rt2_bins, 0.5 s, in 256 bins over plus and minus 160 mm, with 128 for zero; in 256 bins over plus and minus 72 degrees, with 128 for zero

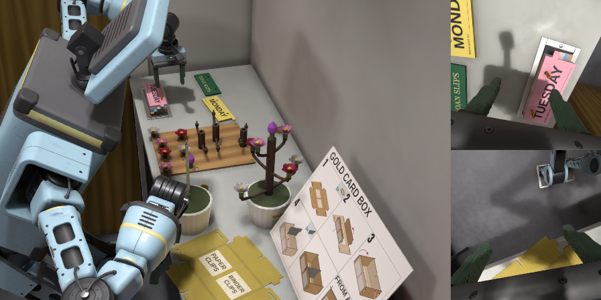R 289 -296 79, -20 0 -98, 0 100 0, 110. L 315 512 90, 0 1 -100, -97 -23 0, 74. Base. Camera 390 -1347 1183, 5 80 -60, 100 -6 0

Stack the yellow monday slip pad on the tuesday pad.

0 128 128 128 128 128 128 0 214 105 123 128 128 137 83 128 128 128
